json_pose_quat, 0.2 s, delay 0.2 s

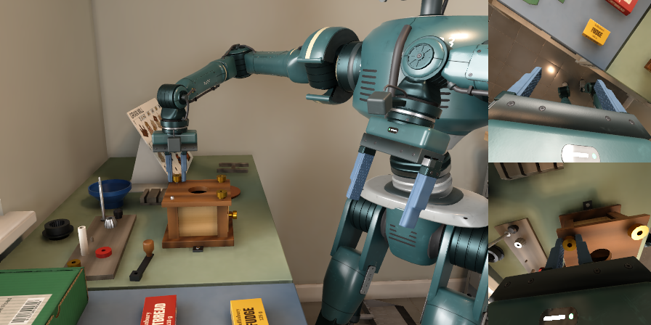R 329 -478 132, 0 0 -100, -80 60 0, 23. L 351 92 232, 30 -11 -95, -34 -94 0, 102. Base. Camera 845 333 444, -66 -70 -28, -73 68 0
{"right": {"position": [0.329, -0.478, 0.132], "rotation": [0.001, -0.450, 0.893, 0.001], "gripper": 0.023}, "left": {"position": [0.351, 0.092, 0.232], "rotation": [0.027, 0.972, -0.173, 0.157], "gripper": 0.102}, "base": [0.000, 0.000, 0.000]}

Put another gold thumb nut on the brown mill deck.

{"right": {"position": [0.329, -0.478, 0.136], "rotation": [0.001, -0.271, 0.963, 0.001], "gripper": 0.015}, "left": {"position": [0.351, 0.093, 0.232]}}
